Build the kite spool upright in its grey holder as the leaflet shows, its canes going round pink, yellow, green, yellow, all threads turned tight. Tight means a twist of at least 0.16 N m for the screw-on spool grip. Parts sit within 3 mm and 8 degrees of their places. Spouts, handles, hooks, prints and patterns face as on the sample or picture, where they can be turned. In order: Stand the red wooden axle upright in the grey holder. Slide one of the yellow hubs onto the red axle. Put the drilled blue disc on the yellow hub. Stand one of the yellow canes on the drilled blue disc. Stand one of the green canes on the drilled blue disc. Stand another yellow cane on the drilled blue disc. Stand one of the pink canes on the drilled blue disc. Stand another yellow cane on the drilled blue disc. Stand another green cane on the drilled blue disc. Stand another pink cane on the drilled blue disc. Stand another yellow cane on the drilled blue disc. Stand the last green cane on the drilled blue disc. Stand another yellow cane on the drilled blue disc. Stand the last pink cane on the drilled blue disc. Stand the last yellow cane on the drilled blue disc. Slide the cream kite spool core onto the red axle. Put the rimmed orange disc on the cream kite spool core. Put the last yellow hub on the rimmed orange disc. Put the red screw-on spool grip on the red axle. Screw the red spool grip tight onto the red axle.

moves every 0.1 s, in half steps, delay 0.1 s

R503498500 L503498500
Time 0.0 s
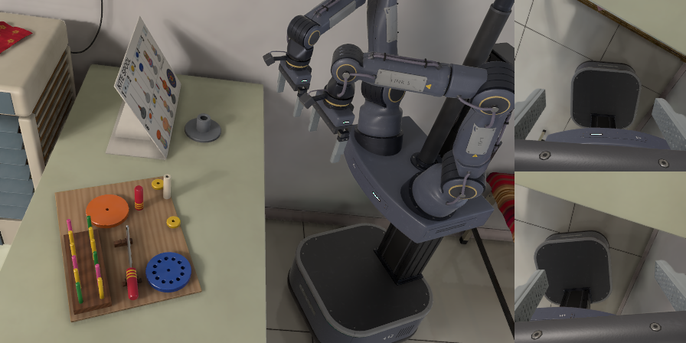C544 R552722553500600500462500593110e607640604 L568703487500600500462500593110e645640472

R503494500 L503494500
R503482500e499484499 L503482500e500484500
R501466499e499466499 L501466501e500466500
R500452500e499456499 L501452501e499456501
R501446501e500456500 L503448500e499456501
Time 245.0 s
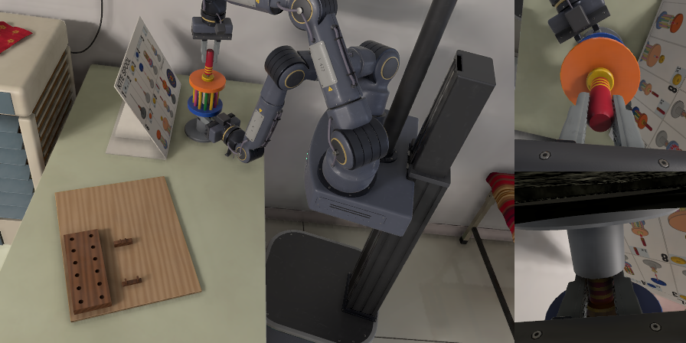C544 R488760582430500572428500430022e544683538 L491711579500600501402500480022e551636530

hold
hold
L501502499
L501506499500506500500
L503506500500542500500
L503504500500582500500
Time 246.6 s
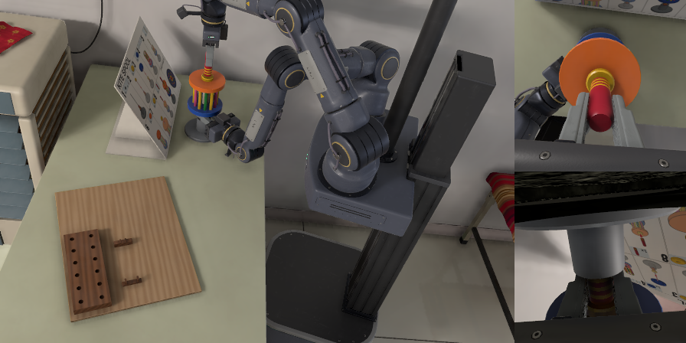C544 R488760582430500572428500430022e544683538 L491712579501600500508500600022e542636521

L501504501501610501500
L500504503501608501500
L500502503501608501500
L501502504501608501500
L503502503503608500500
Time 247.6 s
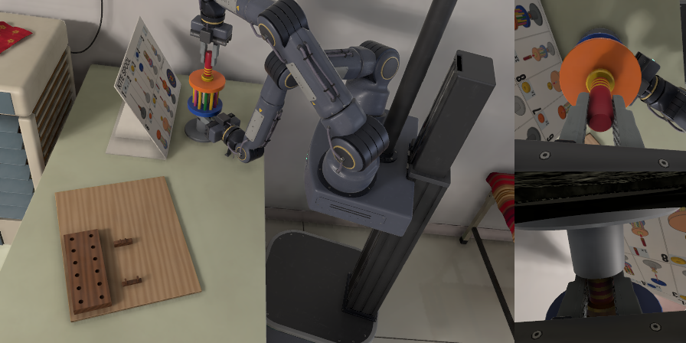C544 R488760582431500572428500431022e544683538 L491712578500600499590500456022e533640514

L504502504503612500500
L504502504501610499500
L504502504501612499500
L503502503501610499500
L504502501501608499500
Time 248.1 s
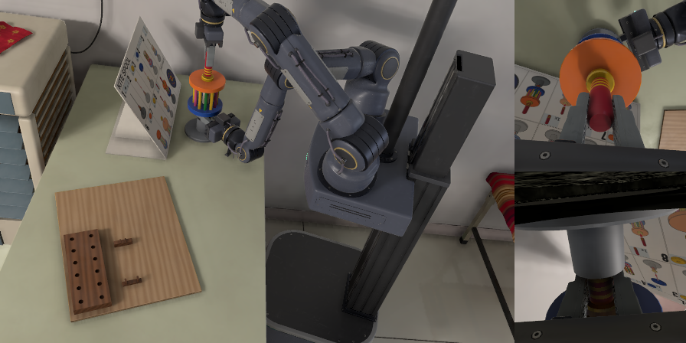C544 R488760582431500572428500431022e544683538 L491712579500600499515500401022e528643511

L504502501501610499500
L504502501501612499500
L504502501501600499500
L504502501501566499500
L504502501500528500500
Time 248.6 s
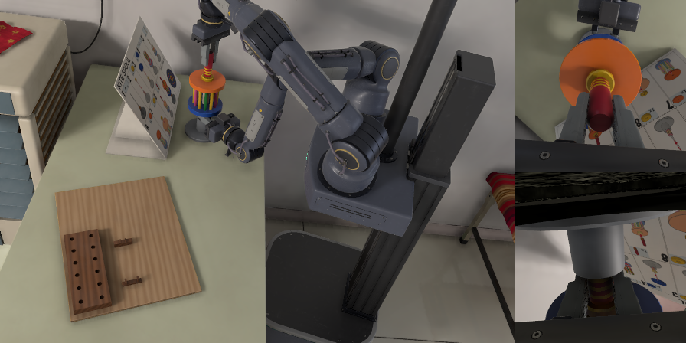C544 R488760582431500572428500431022e544683538 L491712579500600500428500431022e525646509

hold
hold
L503502500501500499510
hold
hold
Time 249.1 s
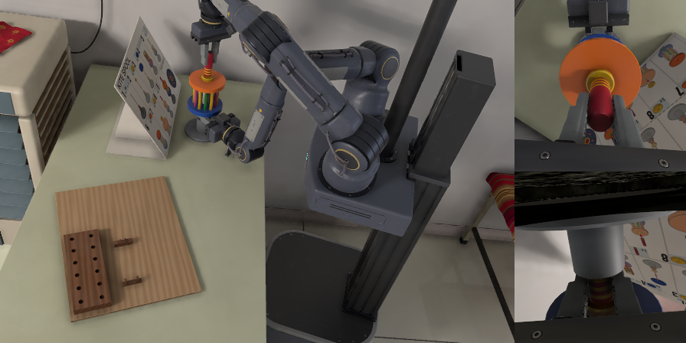C544 R488760582431499572428500431022e544683538 L491712579500600500420500440022e524646508

hold
L504500501500492500500
L503498500500454500500
L503498500500412500500
L501498501500390500500
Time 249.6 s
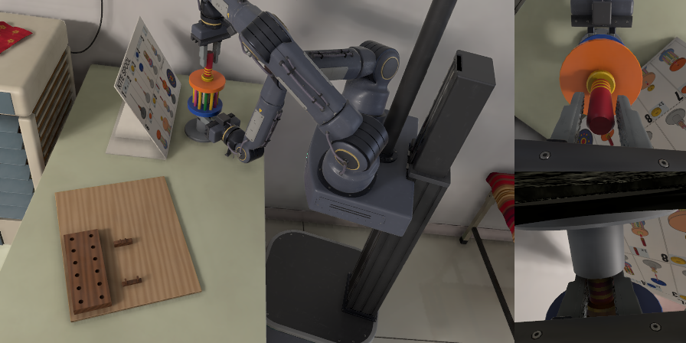C544 R488760582431500572428500431022e544683538 L491713579500600500428500430032e525646508

L503500503500388500500
L501498501500386500500
L503498500500386500500
L503498500500388500500
L504498501500386500500
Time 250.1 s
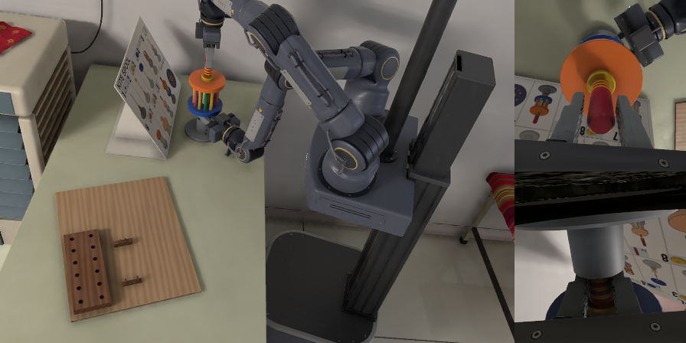C544 R488760582431500572428500431022e544683538 L491713579500600501520501402032e529642511

L503500500499386499500
L503500500499384499500
L501500501500384500500
L503498503500384500500
L503498500500386500500
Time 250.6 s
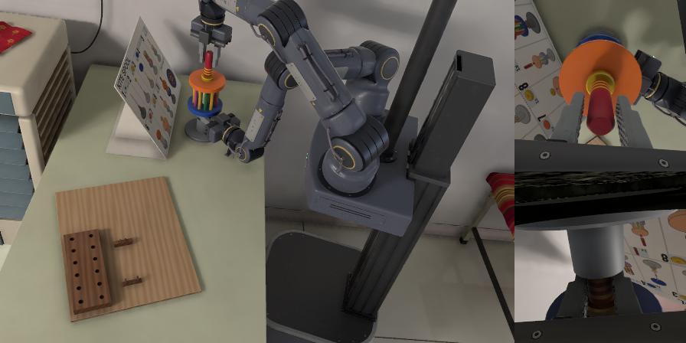C544 R488760582431500572428500431022e544683538 L491713579500600500594500467032e533639514

L503498500500386500500
L503498500500388500500
L503498500500388500500
L503498500500386500500
L503498500500388500500
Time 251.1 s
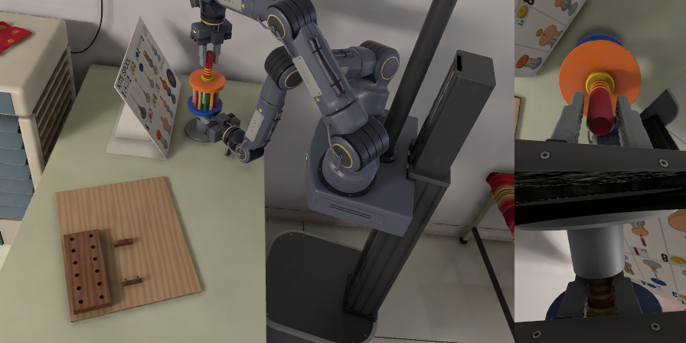C544 R488760582431500572428500430022e544683538 L491713579500600500577500563032e538637518

L501500501500386500500
L503500503500388500500
L503500500500384500500
L503498500500388500500
L503498500500386500500
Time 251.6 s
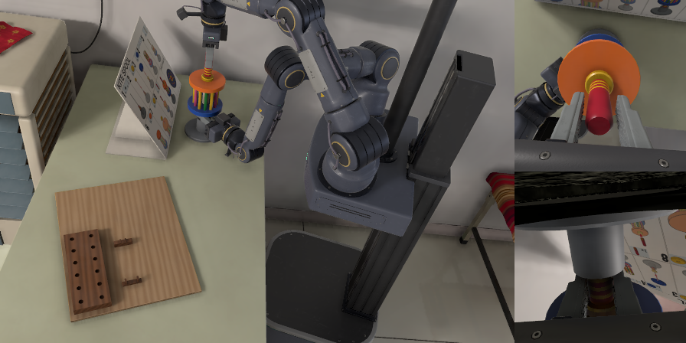C544 R488760582430500572428500430022e544683538 L491713579500600500486500599032e543636523

L501498501500388500500
L503500500500388500500
L503500500500384500500
L503498500500386500500
L501498501500386500500
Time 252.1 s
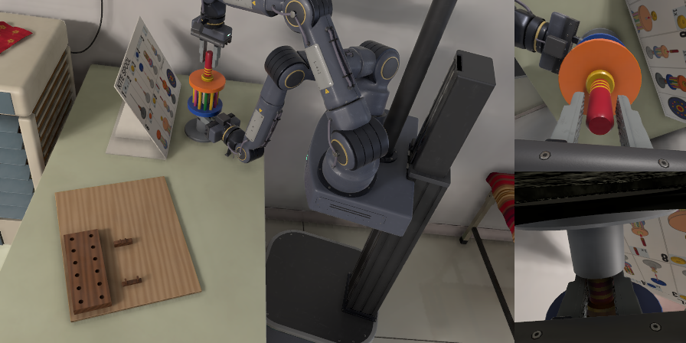C544 R488760582430500572428500430022e544683538 L491713579500600500408500540032e548636528

L501498501500386500500
L503498500500392500500
L503498500500432500500
hold
hold
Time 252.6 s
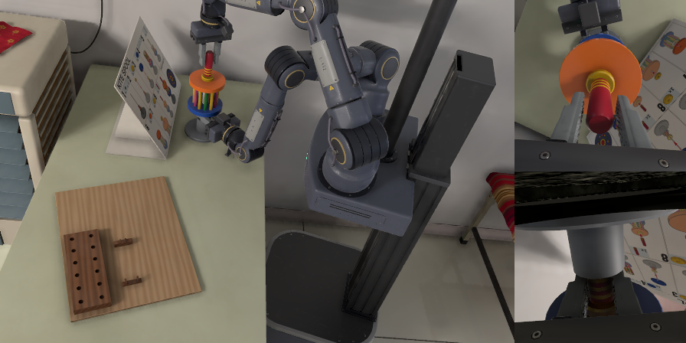C544 R488760582430500572428500430022e544683538 L491713579500600500412500453032e552637532

L503500500500500500468
hold
hold
hold
L503498500500508500500
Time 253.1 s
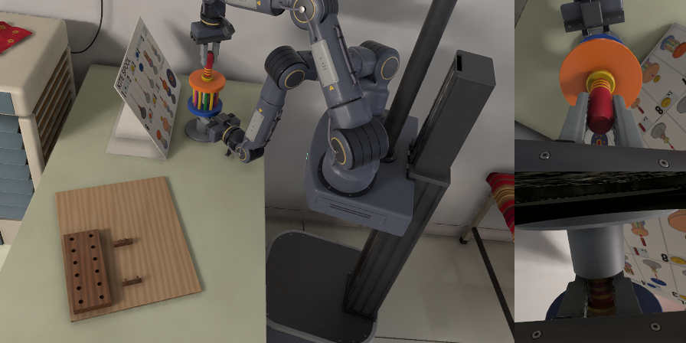C544 R488760582430500572428500430022e544683538 L491713579500600500413500451022e552637533

L503498500501546501500
L503498500501588501500
L503498500500612500500
L501498501500616500500
L500498500500616500500
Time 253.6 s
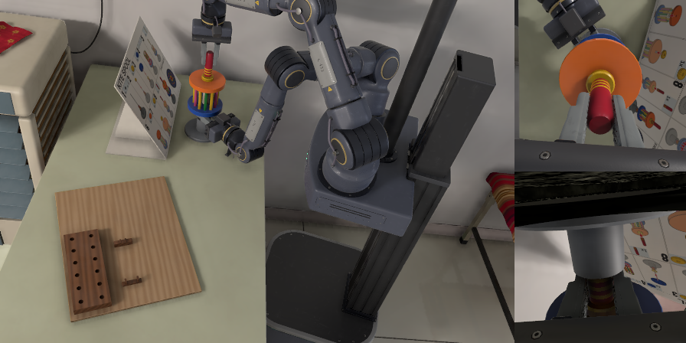C544 R488760582431500572428500431022e544683538 L491713579500600500400500501022e550636530

L500498500501616501500
L503498500501616501500
L501498501501616501500
L501498501501614501500
L501498501501616501500
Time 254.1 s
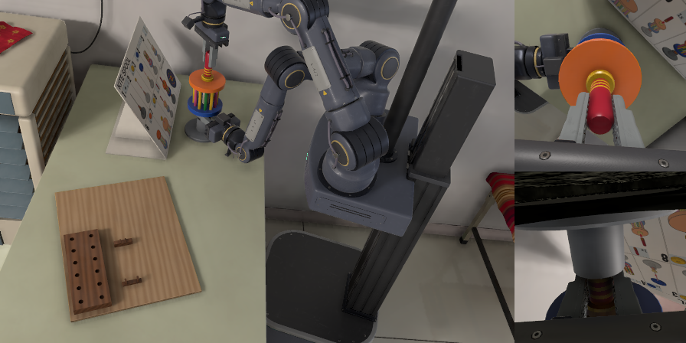C544 R488760582430500572428500430022e544683538 L491713579500600500449500586022e545636524

L501498501501614501500
L501498501501616501500
L501498501501616501500
L501498501503610500500
L501498501503586500500
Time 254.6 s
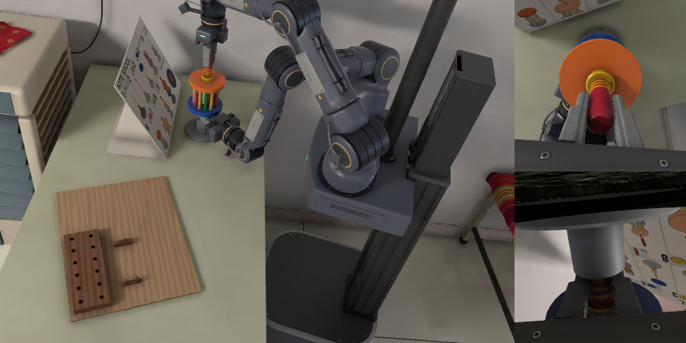C544 R488760582431500572428500431022e544683538 L491713579500600500548500588022e540637520

L503498503501556501500
L503498503501542501500
L503498503503538500500
L501498501503538500500
L501498501503542500500
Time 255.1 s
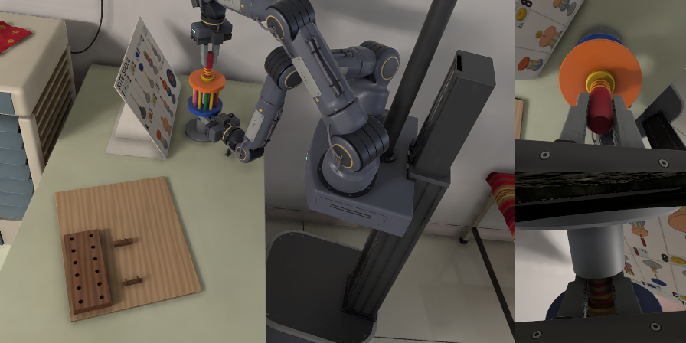C544 R488760582431500572428500431022e544683538 L491713579500600500587500549022e537638517

L503498503503568500500
L503498503503596500500
L503498503503612500500
L503498503503614500500
L503498503503614500500
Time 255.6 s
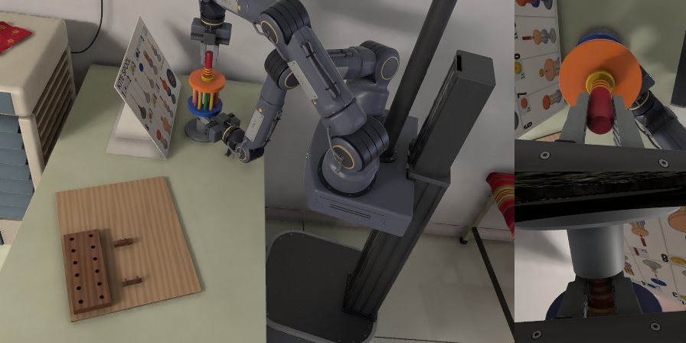C544 R488760582431500572428500431022e544683538 L491713579500600500598500482022e534639515

L503498503501614501500
L503498503503616500500
L503498503501614499500
L501498501503616500500
L504498501503616500500
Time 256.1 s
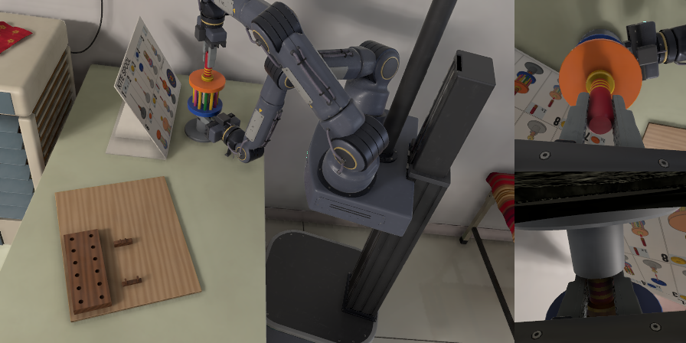C544 R488760582431500572428500431022e544683538 L491713579500600500536500407022e529642512

L503498500503616500500
L504498501500614500500
L501498501500616500500
L501498501501610499500
L503498500503568500500
